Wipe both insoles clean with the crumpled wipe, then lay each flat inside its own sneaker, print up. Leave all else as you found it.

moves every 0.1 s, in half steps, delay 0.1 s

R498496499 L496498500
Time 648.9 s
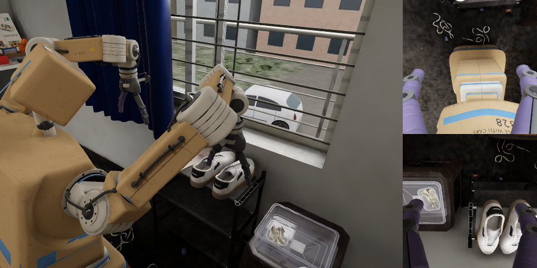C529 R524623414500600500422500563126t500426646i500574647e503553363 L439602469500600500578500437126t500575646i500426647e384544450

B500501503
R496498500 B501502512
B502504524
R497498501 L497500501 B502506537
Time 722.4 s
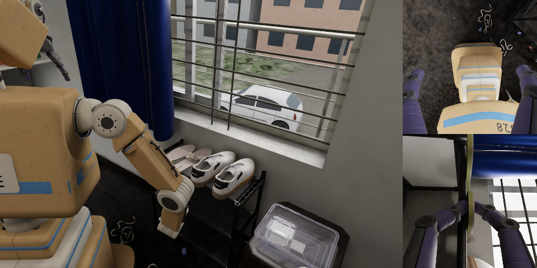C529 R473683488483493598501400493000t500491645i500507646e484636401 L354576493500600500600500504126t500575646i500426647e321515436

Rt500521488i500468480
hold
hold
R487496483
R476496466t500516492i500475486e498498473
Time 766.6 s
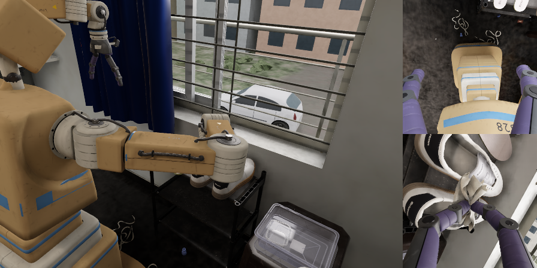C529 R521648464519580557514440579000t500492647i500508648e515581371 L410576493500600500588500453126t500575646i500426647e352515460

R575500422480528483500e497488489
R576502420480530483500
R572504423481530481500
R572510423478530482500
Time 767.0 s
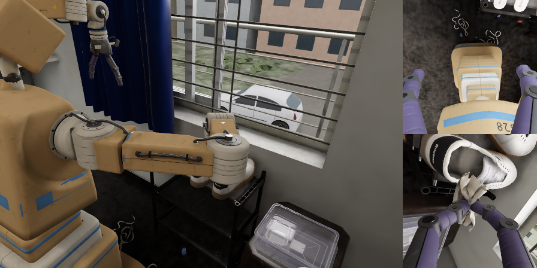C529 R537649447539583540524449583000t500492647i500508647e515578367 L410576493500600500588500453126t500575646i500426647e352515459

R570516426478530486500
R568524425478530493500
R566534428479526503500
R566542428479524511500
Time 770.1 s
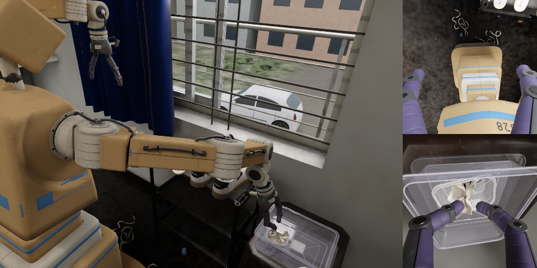C529 R570674412539592491560482578016t500484646i500516646e515587379 L410576493500600500588500453126t500575646i500426647e352515460

R446424551516480486500
R441432560520478484500
R436440561520476484500
R431448561520476487500
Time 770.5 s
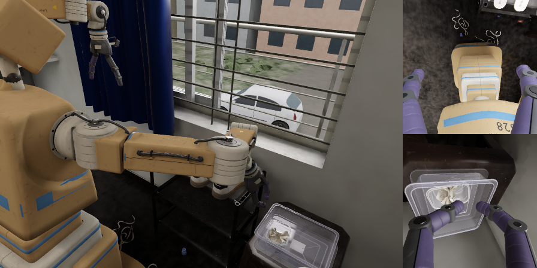C529 R559659424549587509545467583016t500484646i500516646e515581369 L410576493500600500588500453126t500575646i500426647e352515460

R430460555524478492500e496492476
R432474547526480500500e496490472
R435480544529480506500e493500462
R434486541530480512500e493502458
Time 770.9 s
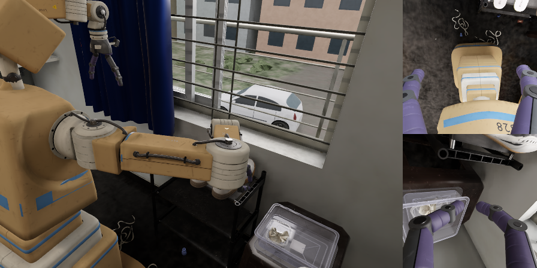C529 R545652436550581531530451581016t500484646i500516646e515579363 L410577493500600500588500453126t500575646i500426647e352515460

R432492540531480515500e491504459
R430496541532480513500
R425498540532480513500
R426498539532480513500
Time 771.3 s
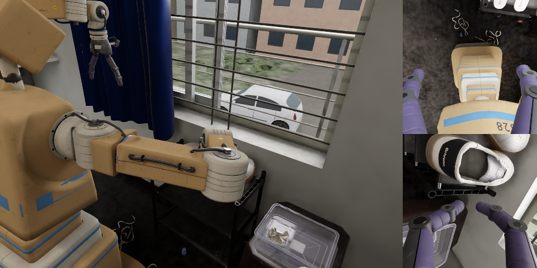C529 R531650445537576554525436573016t500484646i500516646e513580355 L410576493500600500588500453126t500575646i500426647e352515460

R426500539532478513500
R428502535532478513500
R429504534532478513500
R427506534535480512500
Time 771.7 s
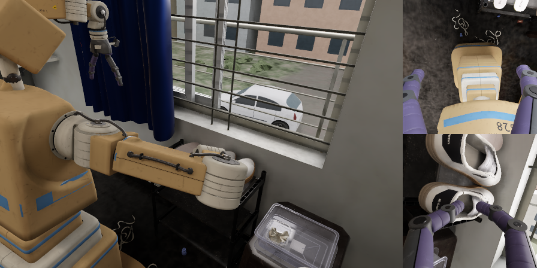C529 R516651454521565573522424561016t500484646i500516646e511582351 L410576493500600500588500453126t500575646i500426647e352515460

R425506533533480511500
R424508530532480513500
R424512528532480513500
R425514526533480511500
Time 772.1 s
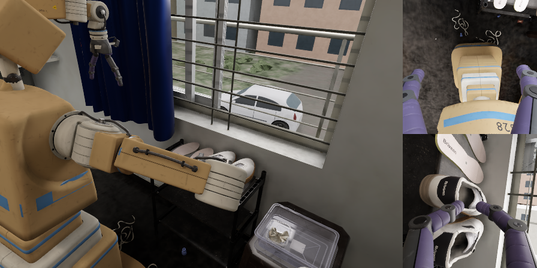C529 R500652461505548588522414545016t500484646i500516646e512586354 L410576493500600500588500453126t500575646i500426647e352515460

R427512525533480511500e500552549
R426514527533480511500e497556557
R426514527533480511500
R441510519525484509500
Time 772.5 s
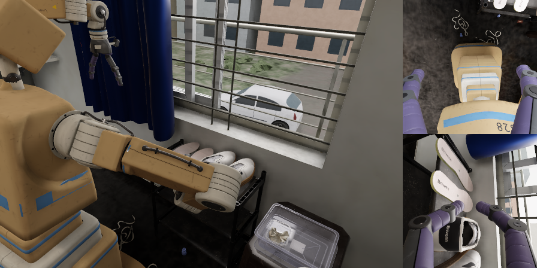C529 R484655467488526596524407528016t500484646i500516646e512597363 L410576493500600500588500453126t500575646i500426647e352515460

R470502507
R490498501504498500500
R497498501502500501500
hold
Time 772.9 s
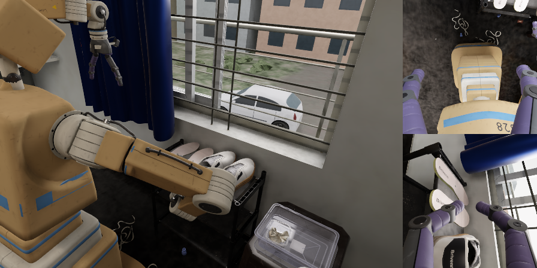C529 R479656469482517597526406521016t500484646i500516646e510604369 L410576493500600500588500453126t500575646i500426647e352515460

R498496499
R498516503506500494500
R497550512516500486500
R497578519523500479500
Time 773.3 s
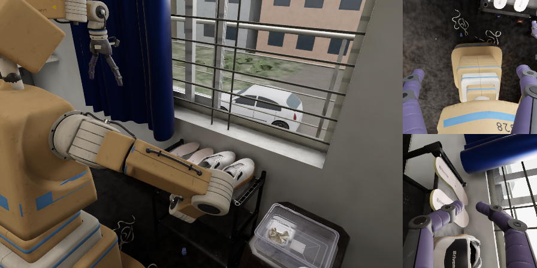C529 R479659470483514597524405518016t500484646i500516646e510606370 L410576493500600500588500453126t500575646i500426647e352515460

R496584521527502477500
R494578520527502477500
R492568524524502477500
R493556526519502481500
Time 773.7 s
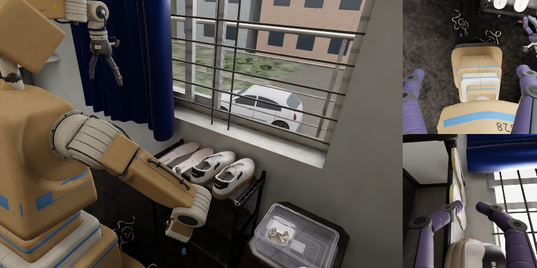C529 R478676475483499599508400500016t500484646i500516646e497626379 L410576493500600500588500453126t500575646i500426647e352515460

R493536533512504489500
R492518540t500505500i500495500
R491504544
R494496539t500505500
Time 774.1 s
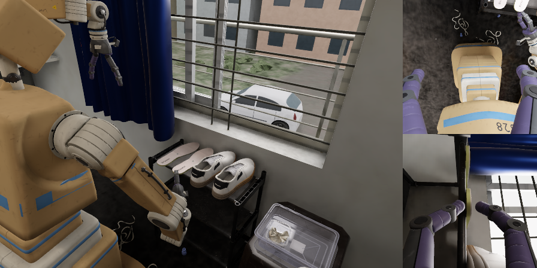C529 R477683482484492598501400492012t500486646i500514647e479640387 L410576493500600500588500453126t500575646i500426647e352515460

R497496524t500505500i500495500
Rt500505500i500495500
Rt500505500i500495500
Rt500504498i500493497
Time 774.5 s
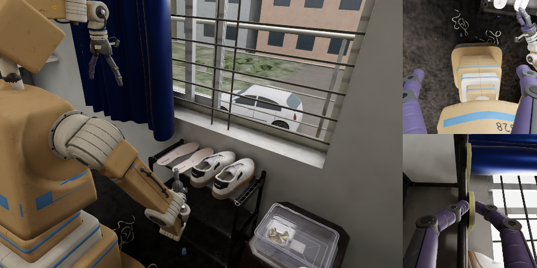C529 R476683486485493599501400493002t500491646i500510647e476640391 L410576493500600500588500453126t500575646i500426647e352515459

Rt500512493i500481489
Rt500520488i500470481
Rt500522487i500469480
hold
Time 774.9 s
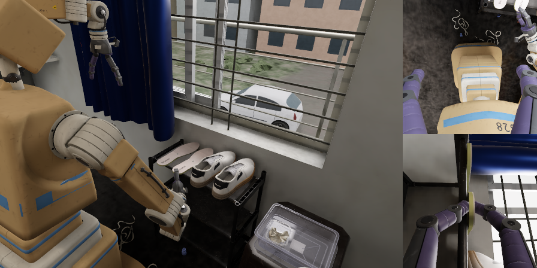C529 R476683486485493599501400493000t500493645i500508646e477640391 L410576493500600500588500453126t500575646i500426647e352515459

R496488500
R495460497
R494432491
R489412484497500501500
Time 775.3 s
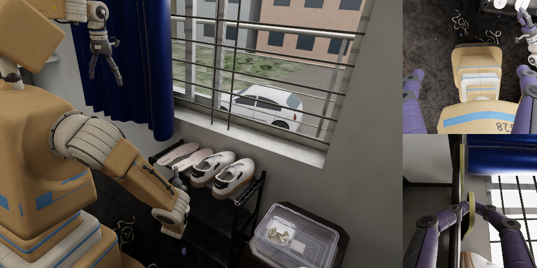C529 R476678486485493599501400493000t500493645i500508646e481638389 L410576493500600500588500453126t500575646i500426647e352515459

R486402482496498502500
R484394480
R483392482501498503500
R484392480501498503500e548434476
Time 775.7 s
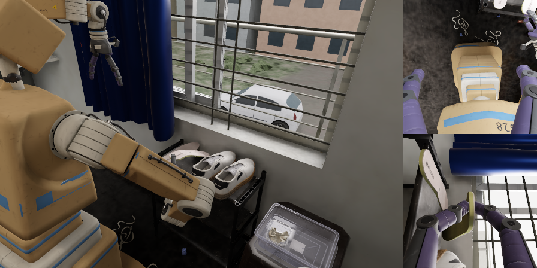C529 R473658482485496599502400496000t500493645i500508646e500622383 L410576493500600500588500453126t500575646i500426647e352515460

R488394478499498502500
R496398469499498502500
R506404457500498504500
R519412443494500513500
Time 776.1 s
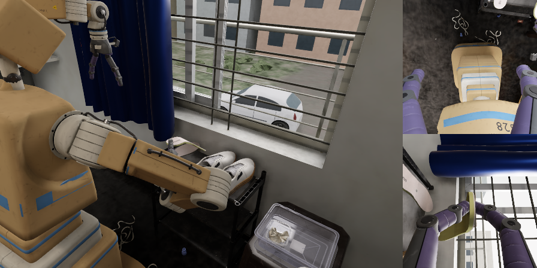C529 R472637477485497599504400498000t500493645i500508646e509608375 L410576493500600500588500453126t500575646i500426647e352515460

R531424435491502522500
R540440428489502526500
R548452424489502526500
R552456421489502526500
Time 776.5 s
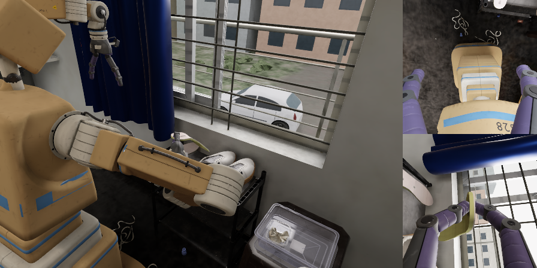C529 R479623462488503599519402505000t500493645i500508646e512592357 L410576493500600500588500453126t500575646i500426647e352515460

R554458421487502525500
R554460421488502523500
R556462422488504523500e436438410
R556462422488504523500
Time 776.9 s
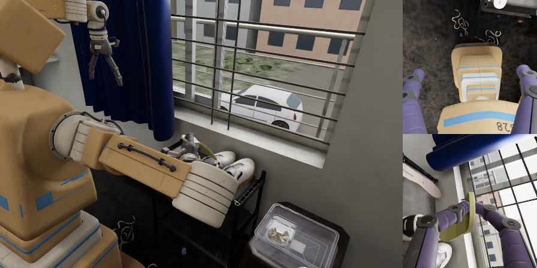C529 R491616446489510599537408514000t500493645i500508646e503575334 L410576493500600500588500453126t500575646i500426647e352515460

R557462420487504525500
R557460417487502525500
R551464426489502521500
R532478456494502513500
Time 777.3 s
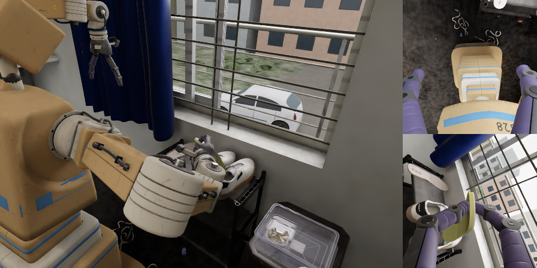C529 R503608429489518598552417521000t500493645i500508646e488563320 L410576493500600500588500453126t500575646i500426647e352515460

R512490484499500506500
hold
hold
hold
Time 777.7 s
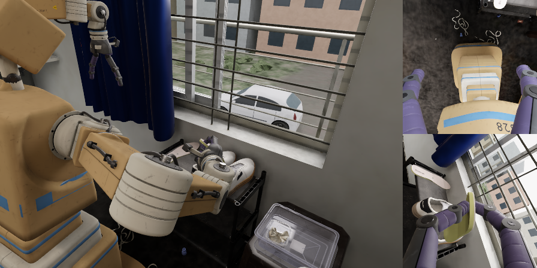C529 R506607425489519598556420522000t500493645i500508646e484560318 L410576493500600500588500453126t500575646i500426647e352515460

R497522498504508509500
R495546497509516520500
R494558499509516520500
R496558502507510516500
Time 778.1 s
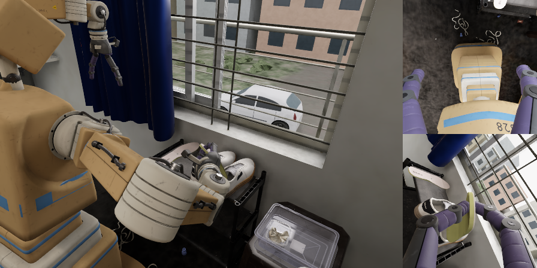C529 R505613425494514599564425515000t500493645i500508646e486563318 L410576493500600500588500453126t500575646i500426647e352515460

R500556512503504511500
R504552519499500506500
R512546526498498503500
R520540532498498503500
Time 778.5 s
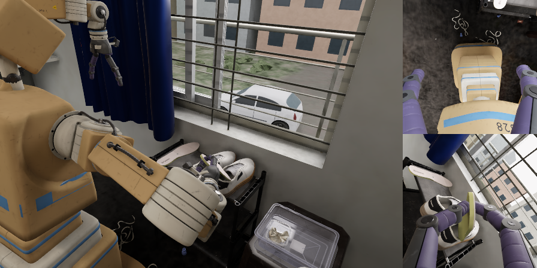C529 R506625428495513599570430512000t500493645i500508646e494571323 L410576493500600500588500453126t500575646i500426647e352515460

R524536537498498503500
R525536535
R525538535499498502500
R526538533501498503500
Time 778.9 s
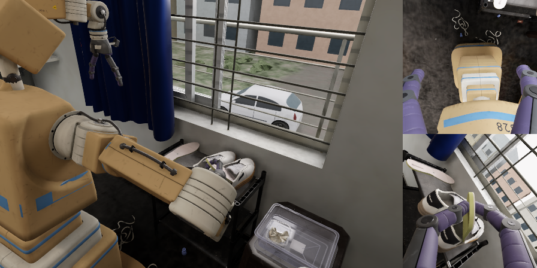C529 R512634435493513599571431514000t500493645i500508646e502578333 L410576493500600500588500453126t500575646i500426647e352515460

R529538532503496502500
R532538532505494503500
R530536531505494503500e522552570
R528536534503492502500e513558562
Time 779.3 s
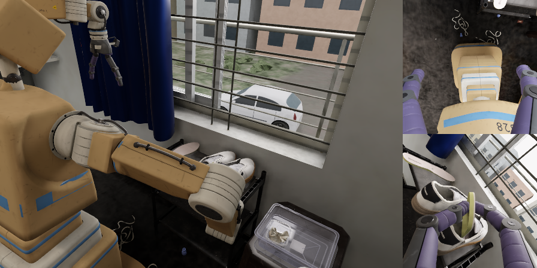C529 R518642442488510599572433516000t500493645i500508646e509586347 L410576493500600500588500453126t500575646i500426647e352515460

R526536533499490502500e505554555
R525532535494488501500e502544553
R524526534484486495500e506518544
R520518529476484485500e510484532
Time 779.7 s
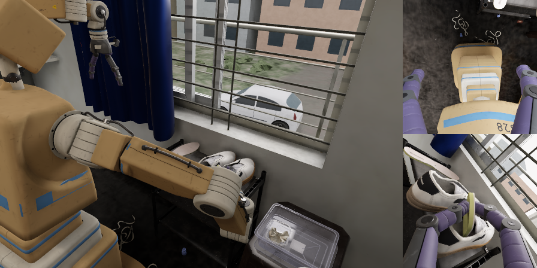C529 R524651449479512597572434523000t500493645i500508646e511596359 L410576493500600500588500453126t500575646i500426647e352515460

R517506522472482480500e513462517
R512500519470482481500e511456505
R508498514467484481500e509454501
R504496512467486484500e508460510
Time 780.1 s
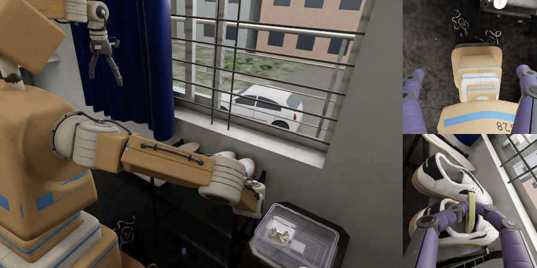C529 R527653454470534589559433545000t500493645i500508646e513591363 L410576493500600500588500453126t500575646i500426647e352515460

R510504518469490497500e506478532
R516510524469494511500
R513508517480500513500
hold
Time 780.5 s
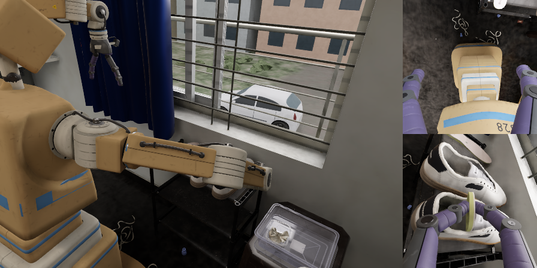C529 R530655458464551578556444562000t500493645i500508646e515586368 L410576493500600500588500453126t500575646i500426647e352515460

hold
R497494498499500497500
hold
R497496501
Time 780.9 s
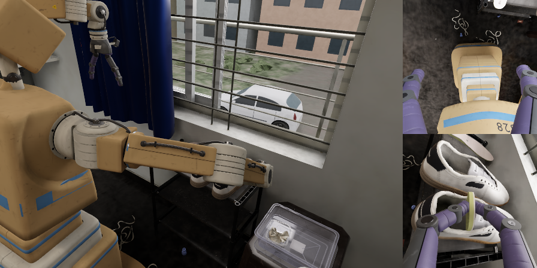C529 R530656458464552578556446562000t500493645i500508646e515585370 L410576493500600500588500453126t500575646i500426647e352515460

hold
hold
hold
R498494499t500516492i500476487
R497490501498500499500t500505497i500491496
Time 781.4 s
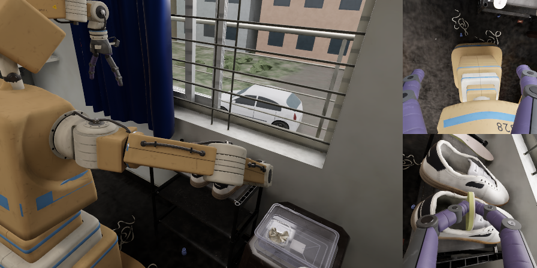C529 R530656458464552578556446562000t500493645i500508646e515585370 L410576493500600500588500453126t500575646i500426647e352515460

R494486499489504498500t500499500i500501500
R489480498480506494500t500497500i500503500
R489478495475508491500t500496500i500505500e503468492
R489478495473508490500t500482500i500518500e501478494
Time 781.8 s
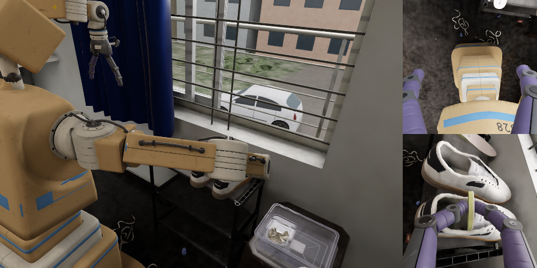C529 R529654458468560574557450565004t500490645i500510646e515581369 L410576493500600500588500453126t500575646i500426647e352515460

R489482495473506490500t500470500i500528500
R489486495475506491500t500472500i500529500
R490488496475506491500t500481500i500520500
R493492496476506492500t500492500
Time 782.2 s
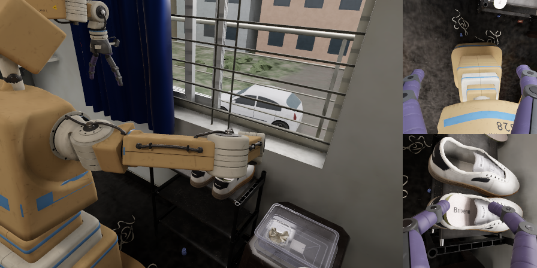C529 R528651457476574563558459570060t500461646i500537646e515577367 L410576493500600500588500453126t500575646i500426647e352515459

R493494496476506492500
R493494496478506491500
R493494496478506491500
R492496497476506492500
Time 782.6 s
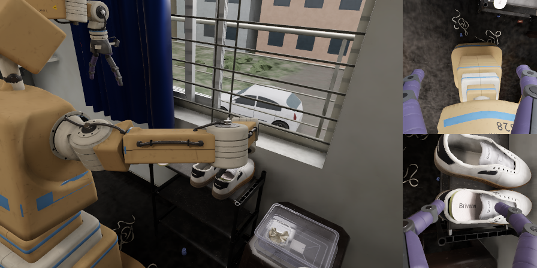C529 R527651456484585551559467574071t500456646i500543646e515573371 L410576493500600500588500453126t500575646i500426647e352515459

R493498496478506493500
R495500497479506492500
R492502495
R493506493
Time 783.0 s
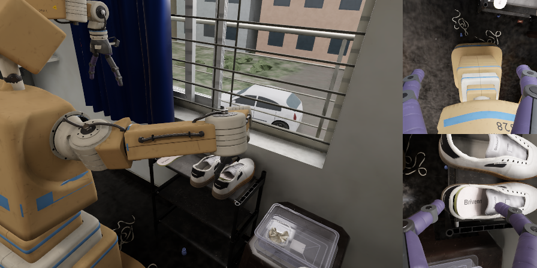C529 R526652455490592538560475576071t500456646i500543646e515569378 L410576493500600500588500453126t500575646i500426647e352515459

R494508491497500501500
R493510493
R492512495500500500500
R493512493
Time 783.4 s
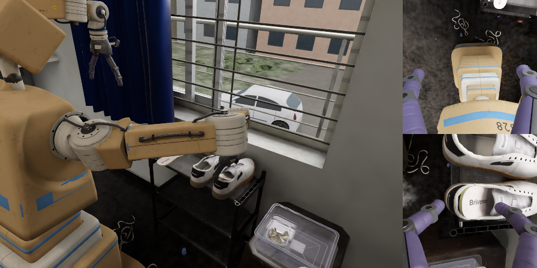C529 R525654454490592537561477576071t500456646i500543646e515570379 L410576493500600500588500453126t500575646i500426647e352515459

R494510491
R493510493
R493506496
hold
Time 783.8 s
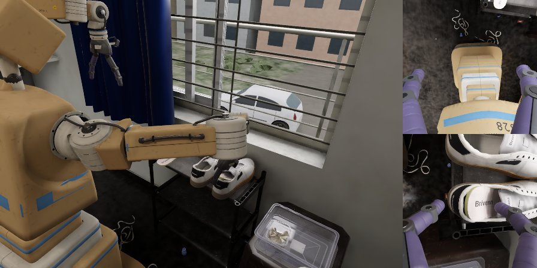C529 R524657452490592537561476576071t500456646i500543646e515571377 L410576493500600500588500453126t500575646i500426647e352515459

hold
R498512499
R498530499
R498540499
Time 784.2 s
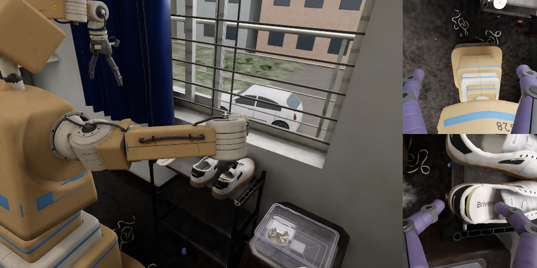C529 R524660452490592537561476576071t500456646i500543646e515572377 L410576493500600500588500453126t500575646i500426647e352515459

R498538499
R497536498501500498500
R499536497
R499538497
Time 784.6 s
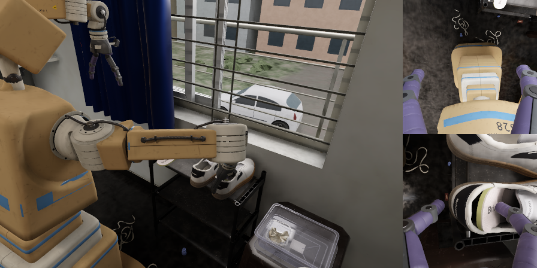C529 R524669452490592537560476576072t500456646i500544646e515576379 L410576493500600500588500453126t500575646i500426647e352515459

R498536499
R498522499
hold
hold
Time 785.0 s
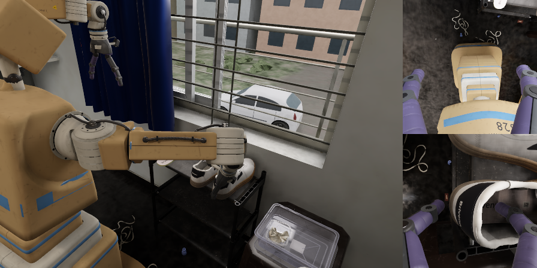C529 R524675452490592537560476576072t500456646i500544646e515580381 L410576493500600500588500453126t500575646i500426647e352515459

hold
hold
R497450498
R496404500t500506500i500494500
R490382501t500512500i500488500
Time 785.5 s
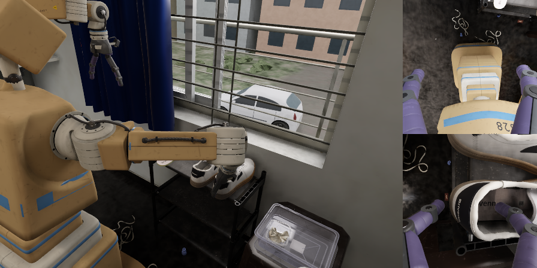C529 R524669452490592538561475576071t500456646i500544646e515578380 L410576493500600500588500453126t500575646i500426647e352515459

R481394500500498500500t500512500i500488500
R461426499514494497500t500512500i500488500
R439462499527488495500t500512500i500488500
R425484500535486493500t500512500i500488500
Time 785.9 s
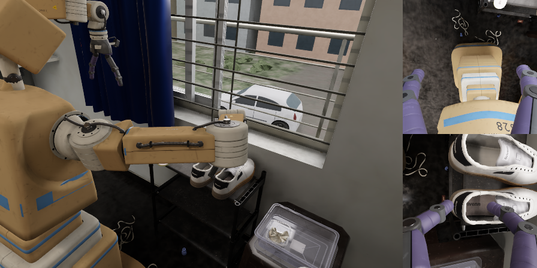C529 R519651452491590544558469575043t500471646i500530646e515572372 L410576493500600500588500453126t500575646i500426647e352515459

R420494504536486495500t500511500i500488500
R420502511536486495500t500505500i500495500
R423508520537486497500t500503500i500495500
R431514527535488496500t500503499i500496499
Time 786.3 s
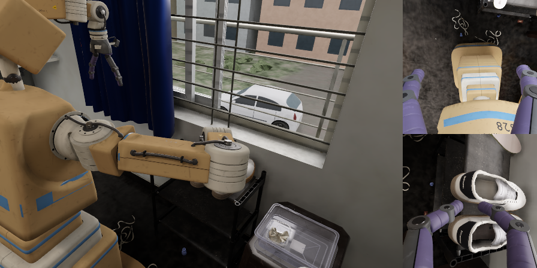C529 R503651455490576564548448570020t500482646i500519647e514577358 L410576493500600500588500453126t500575646i500426647e352515460

R435522535534488495500t500507497i500489496e504518519
R437524541534488495500t500502499i500497499e507522538
R437526543534488495500t500505499i500493498e506540544
R438528542534490495500t500498501i500502501e501556555
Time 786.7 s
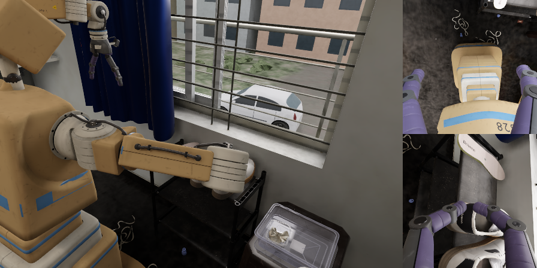C529 R489655463486560579541431560009t500487644i500512644e514582361 L410576493500600500588500453126t500575646i500426647e352515460

R438530542534490495500t500497502i500504502
R437530543536488495500
R437530543535488493500
R437528543535488493500t500499500
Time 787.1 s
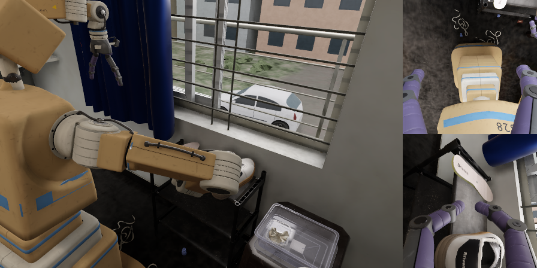C529 R477661473481541589534418545014t500484646i500515646e514594373 L410576493500600500588500453126t500575646i500426647e352515460

R436528545534490495500
R436530545534490495500
R440528543532490494500e447580559
R460516527522494495500
